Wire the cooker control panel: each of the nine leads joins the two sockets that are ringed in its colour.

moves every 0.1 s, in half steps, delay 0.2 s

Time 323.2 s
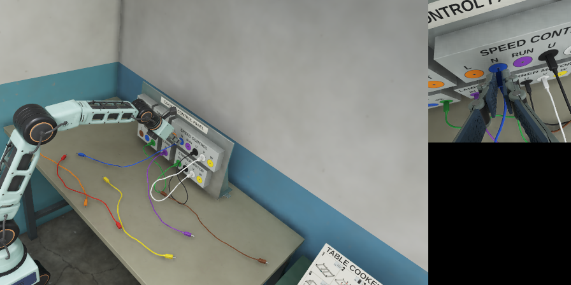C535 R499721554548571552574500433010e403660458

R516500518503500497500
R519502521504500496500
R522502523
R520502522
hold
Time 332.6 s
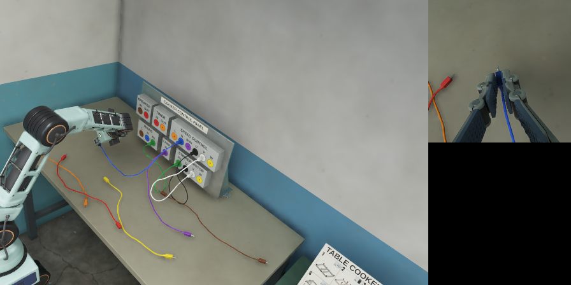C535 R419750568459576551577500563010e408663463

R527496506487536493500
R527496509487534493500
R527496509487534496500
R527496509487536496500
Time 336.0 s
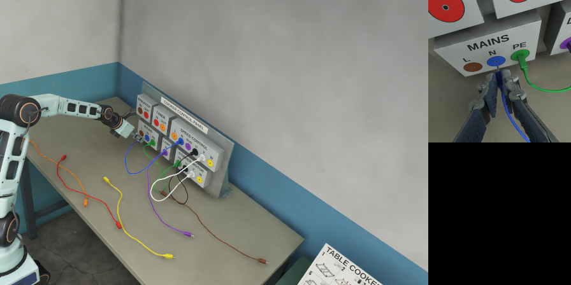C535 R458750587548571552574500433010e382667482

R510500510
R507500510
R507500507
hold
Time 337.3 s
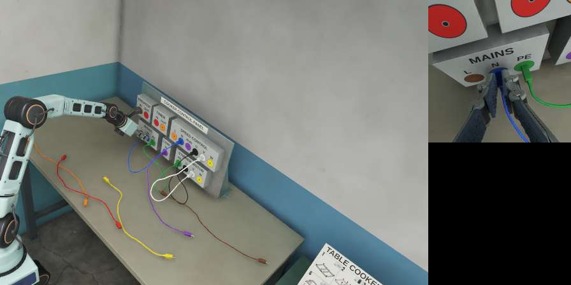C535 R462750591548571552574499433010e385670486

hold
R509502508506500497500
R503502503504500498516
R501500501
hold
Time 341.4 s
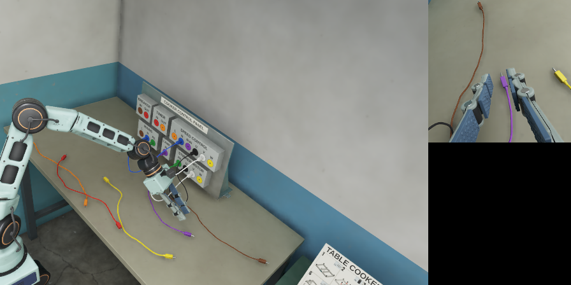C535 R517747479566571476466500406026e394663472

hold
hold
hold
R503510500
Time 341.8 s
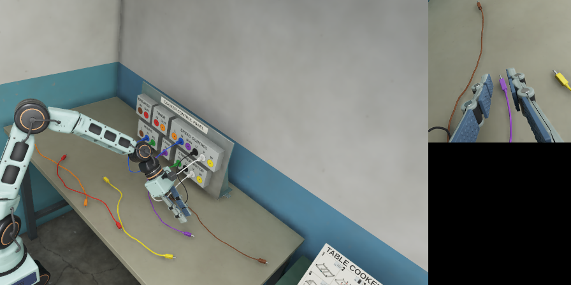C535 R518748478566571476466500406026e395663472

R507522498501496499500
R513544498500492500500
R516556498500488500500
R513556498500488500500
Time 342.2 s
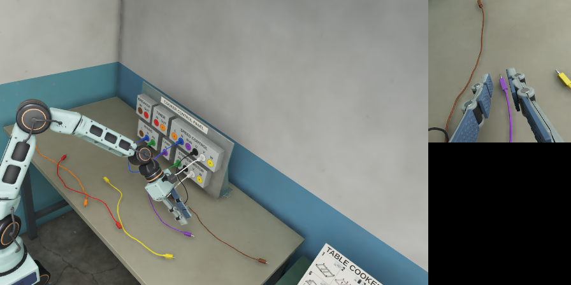C535 R519751478567571478468500405026e395664473

R507548498500490500500
R503534500
R501524501
R500514500
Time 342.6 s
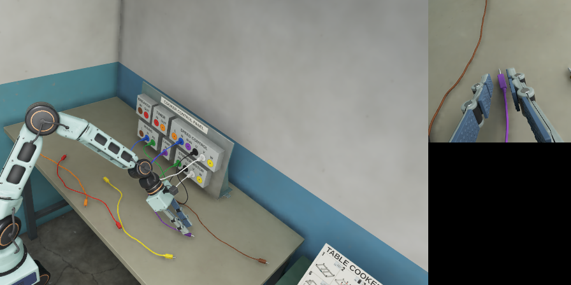C535 R521763477568571482475500403026e400667477

R500510500
R500506500
hold
hold
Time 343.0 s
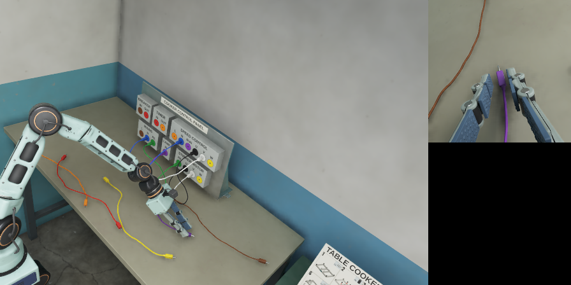C535 R522766478569571482475500403026e401669479

hold
R499502499
R500504497
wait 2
R500500500500500500474
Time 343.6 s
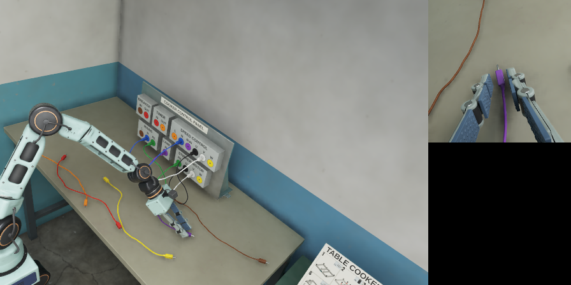C535 R521767477569571483475500403026e401669479

hold
hold
hold
hold
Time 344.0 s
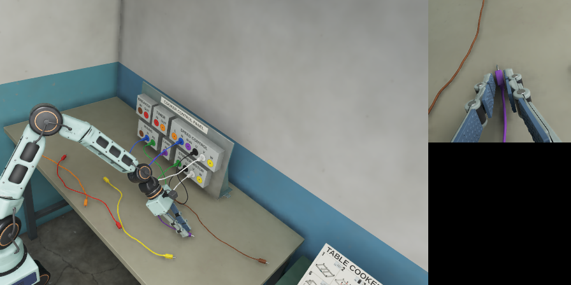C535 R522767477568571482475500403013e401669479

hold
R500498500
R500488500
R500472500
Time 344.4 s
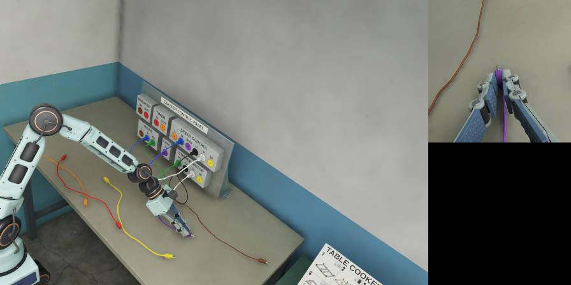C535 R522767477568571482475500403010e401669479

R496446499503496506500
R493424499503490511500
R487416493503480517500
R480420495502472521500
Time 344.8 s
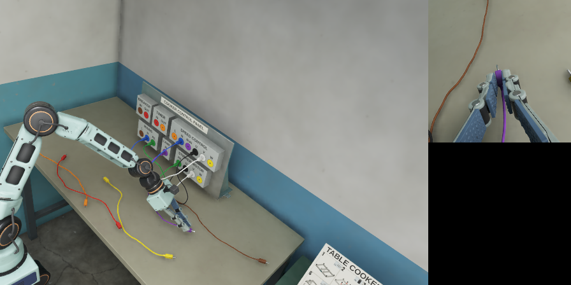C535 R521758477567573485477500403010e400665474

R472422495502468521500
R465428502502468521500
R455434515501466520500
R447440530499466516500
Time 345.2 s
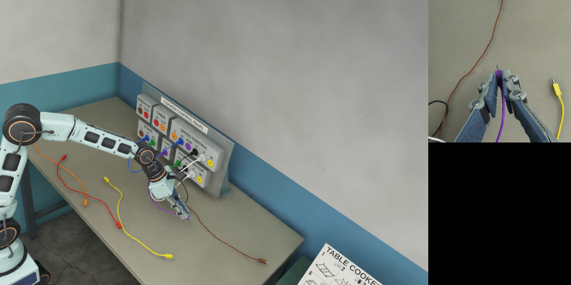C535 R516741476558582498498500400010e398656452

R440450548499464507500
R436462561500462500500
R435472568501462499500
R437478572501462499500
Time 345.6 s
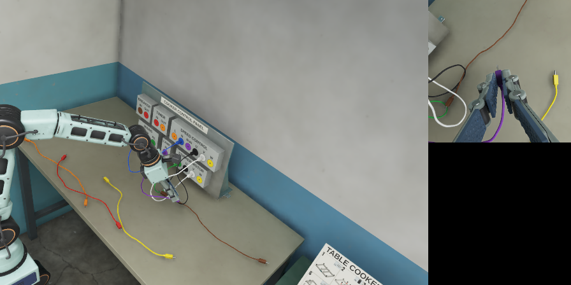C535 R504728484550586512524500403010e391653442

R444482576501464499500
R448484583503462497500
R463486589503462497500
R478486593503462497500
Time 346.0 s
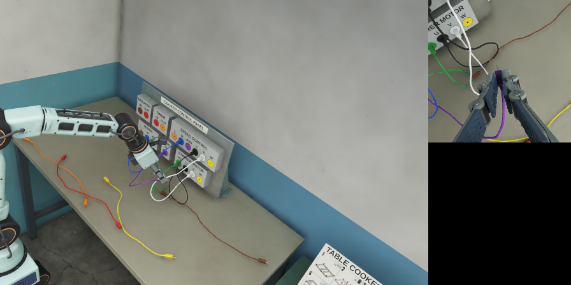C535 R491723500546585526550500414010e385652436

R500492599506468494500
R524496597512476490500
R545498592517486485500
R560500585518494484500
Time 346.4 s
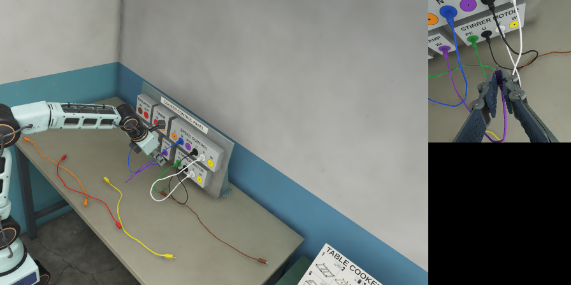C535 R487721520540582540571500429010e387653441

R560504568517500485500
R552504552511502488500
R536500537507502493500
R526500525
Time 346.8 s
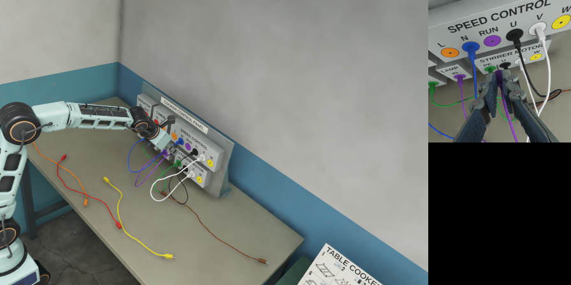C535 R499721538546573551574500433010e396656451

R516500512
R509500508501500499500
R506500506
hold
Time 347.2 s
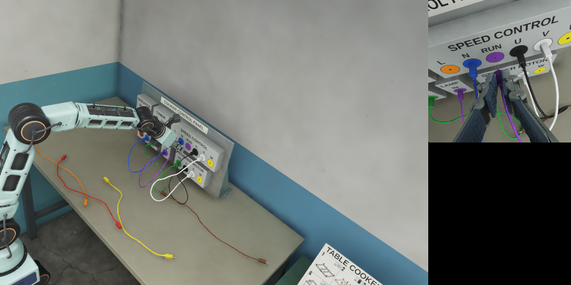C535 R504721543548571552574500432010e400658456

hold
R500500500
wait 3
R503500506
R507500510
R509500511
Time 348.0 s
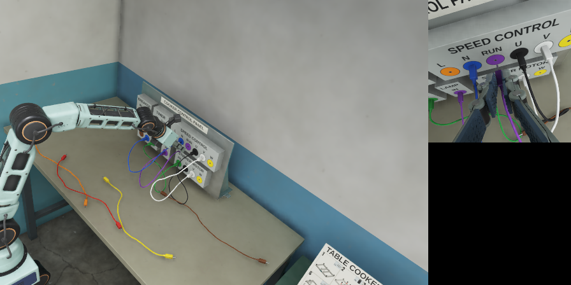C535 R505721543548571552574500432010e401658456

R510500510
R510500510
R509500511
R509500508
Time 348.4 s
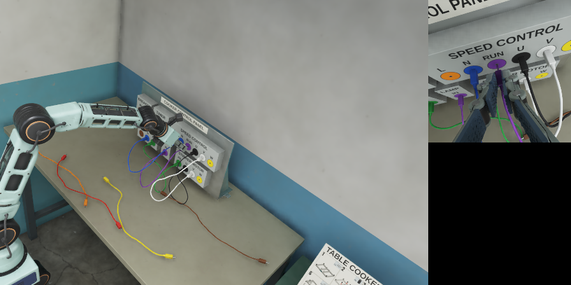C535 R506721545548571552574500432010e402659458

R506500506
hold
hold
R509500511
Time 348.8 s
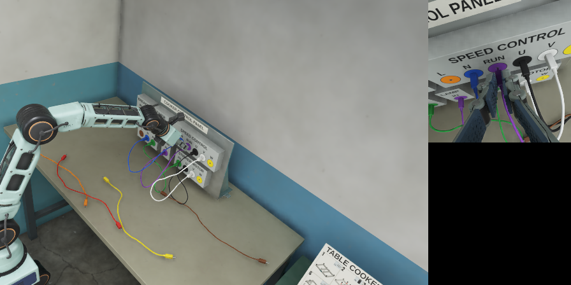C535 R507721546548571552574500432010e404660459

R515500517503500497500
R519502521
R523502525507500496500
R520502522
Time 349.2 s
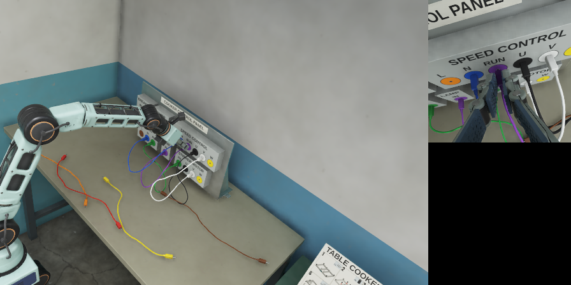C535 R508721547548571552574500432010e404661460

hold
hold
hold
R516502518
hold
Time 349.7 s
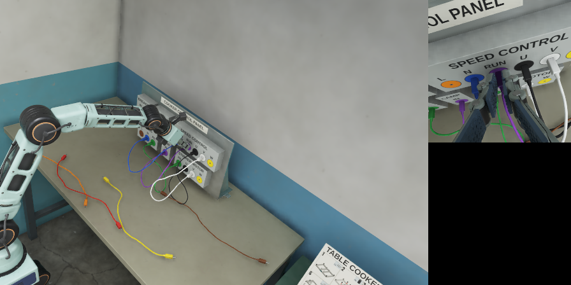C535 R509721548547571552574501433010e406661461

R510502512
R503502506501500496516
R500500503
hold
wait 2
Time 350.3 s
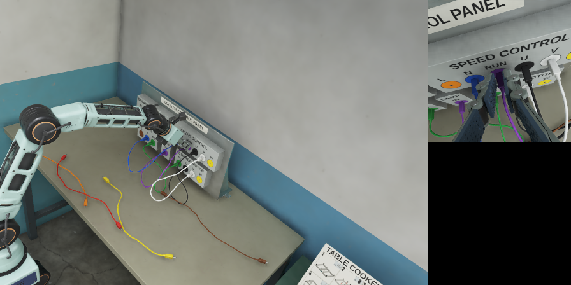C535 R509721549548570552574500433018e405661461

hold
R494492492
R485484483499500501500
R469472465496500504500
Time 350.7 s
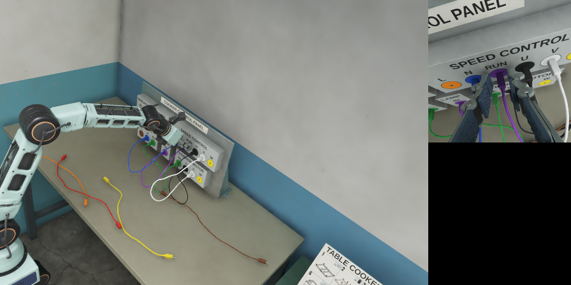C535 R509721549549570553574500433026e405661460

R455468452492502509500
R440480435488508513500
R440500424485514516500
R468518415485520516500
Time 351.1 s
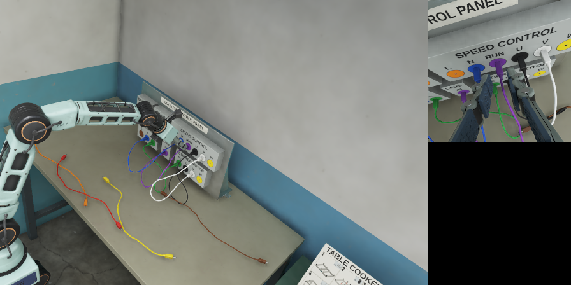C535 R502716541547573550573500432026e399657455

R509528409488522513500
R546534414492522509500
R567530426496522507500
R579530434497522506500
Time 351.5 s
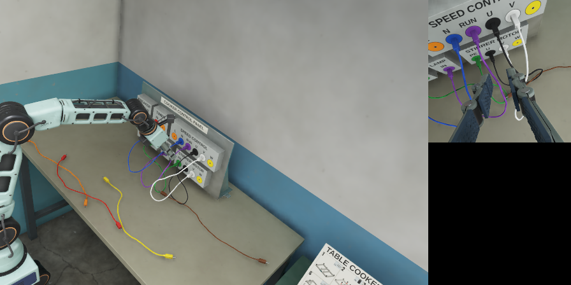C535 R496719524545582537564500423026e393655448

R583528438499522501500
R588526440499522499500
R588524443499522499500e549524533
R585524443500522500500
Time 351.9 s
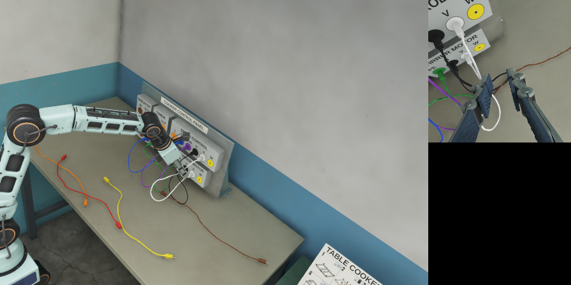C535 R512725509547584528550501414026e401657452

R586526441500522500500
R586526438499522499500
R586526441500522497500
R585526443501522496500
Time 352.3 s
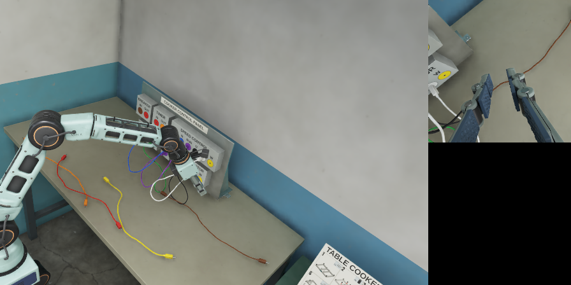C535 R531730496550584520536501407026e413663458

R586526441500522494500
R586526441500522494500
R583526441501522493500
R583526441501522490500
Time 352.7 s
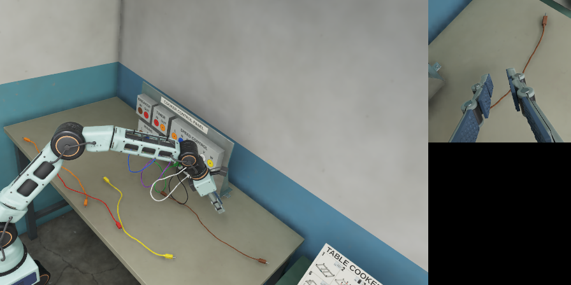C535 R550736483554584511519500402026e427672461

R586526441500522486500
R582526443499522480500
R578524444499522477500
R564520456499516480500
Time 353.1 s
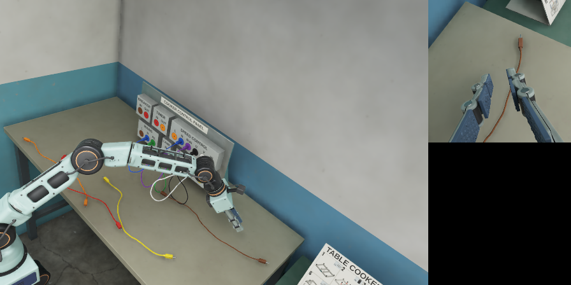C535 R569742470560580502503500400026e440684460

R551514466500510486500
R538510475
R526508484500502497500
R514504491
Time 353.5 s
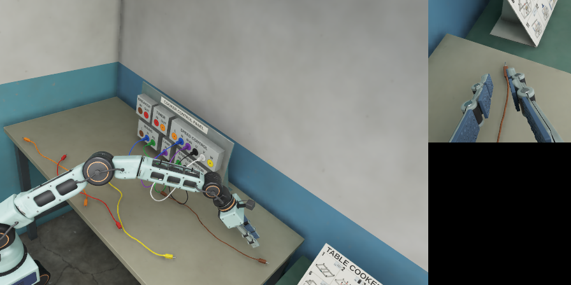C535 R584747460569572493490500400026e448694460

R508502494
R506500497
R504500498
hold
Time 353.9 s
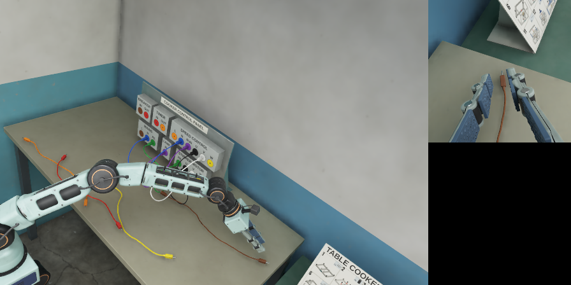C535 R588748457570571493489500401026e451698458

hold
hold
R504510501499502499500
R510524501499504499500
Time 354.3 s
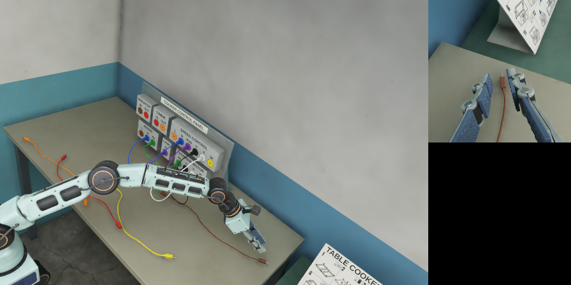C535 R588748457570571493489500401026e452698457

R517544502500508500500
R521556501501512499500
R520560502500512500500
R513550504500508500500
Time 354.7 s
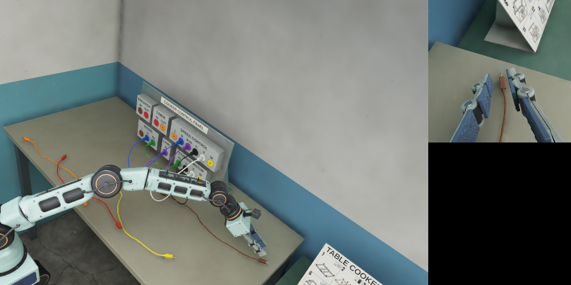C535 R591754457570571489485500401026e454703459

R507534501
R503524500
R500516500
R500510500
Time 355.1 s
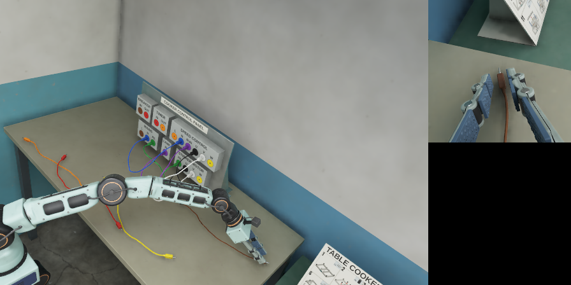C535 R593764458569571486480500402026e458712460

hold
R500504500500502500500
hold
hold
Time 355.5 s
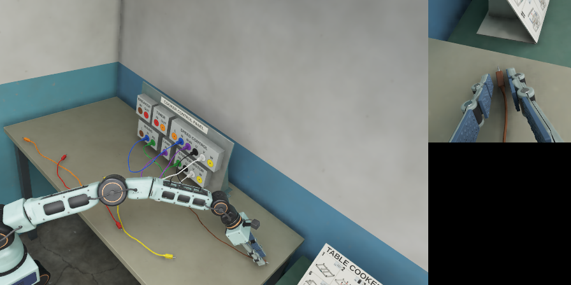C535 R594766458569571486480500402026e458713460

hold
R500500500500500500474
hold
hold
hold
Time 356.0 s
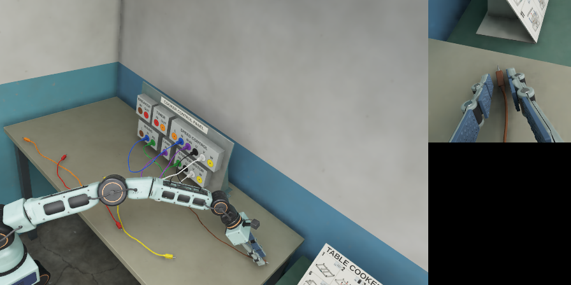C535 R593767458569571485479500402025e458713460

hold
hold
hold
Re499506510
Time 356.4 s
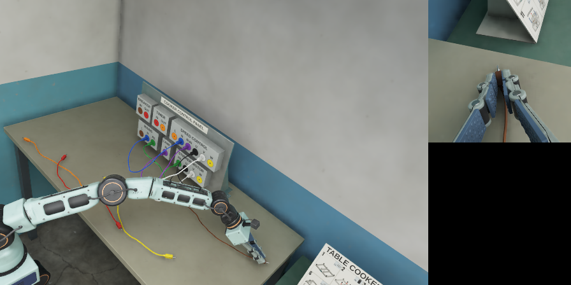C535 R593767458569571485479500402010e458713460

hold
Re498512514
Re496514516
R500494500
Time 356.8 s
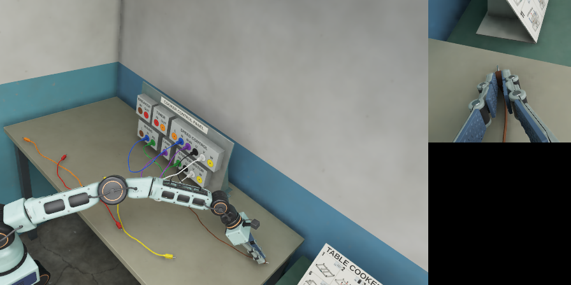C535 R593767458569571485479500402010e458714461

R497482497
R491460492500500503500
R484436482502498507500
R475418468502498510500
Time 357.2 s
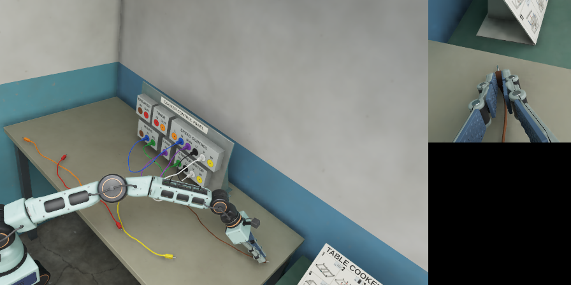C535 R593764457569571485479500402010e457715463

R463414454502496510500e484444479
R455420446502494507500
R446426441502492504500
R443430435502490504500
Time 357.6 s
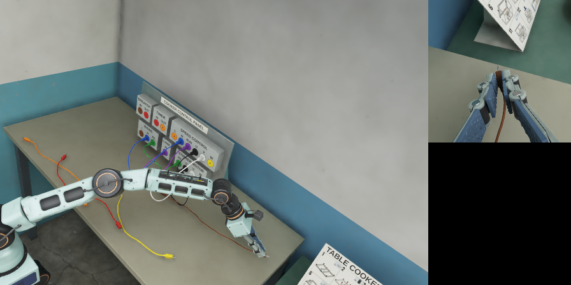C535 R587747450565575488482500402010e455705459

R442436434500490506500
R443438432499490504500
R442436434499490501500
R440438435500490500500
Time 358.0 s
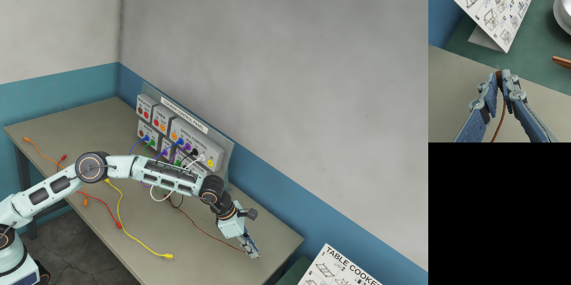C535 R574732436564577493489500401010e445687455

R440438435500490500500
R438432438500490503500
R436434445500490506500
R434432454500488506500
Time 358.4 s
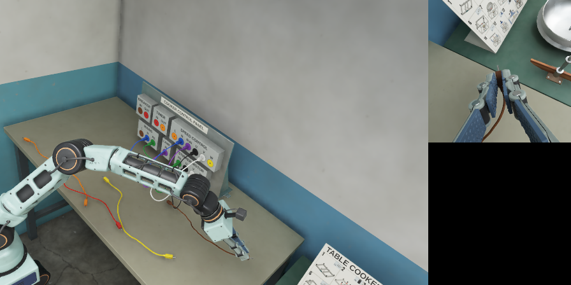C535 R561718421565576499498500400010e433673447

R430426461499488507500
R429424474500490508500
R428424492499490510500
R428428515499490510500
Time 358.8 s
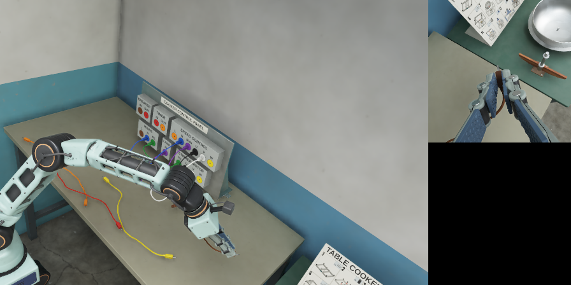C535 R546702412561579504506500400010e424665439

R430430541499488510500
R434442561499488507500e461482512
R438456577499490507500e455482518
R441470588499490507500
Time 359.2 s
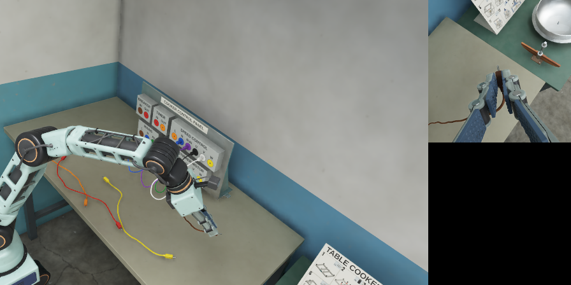C535 R531687416556582508514500401010e415660437

R442482593499488507500
R442498593500488506500
R443510595502488504500
R444518593500488503500
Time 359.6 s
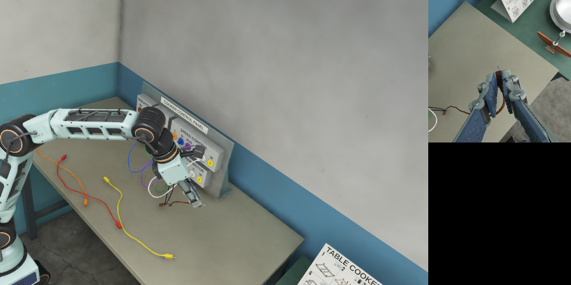C535 R518681435552585511523499403010e403656440

R450526590500488503500
R450532590501488501500
R450536590501488501500
R450540590501488499500
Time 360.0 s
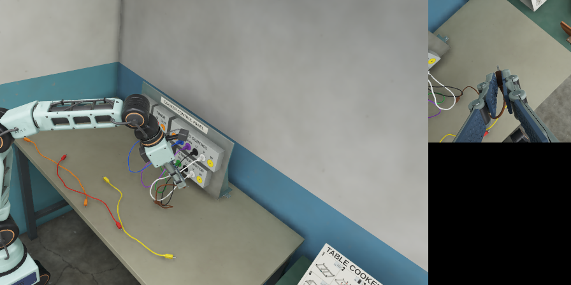C535 R506686455549586516531500405010e389653436

R453544588501490499500
R454544586503490497500
R454544586503488497500
R451546589504488496500
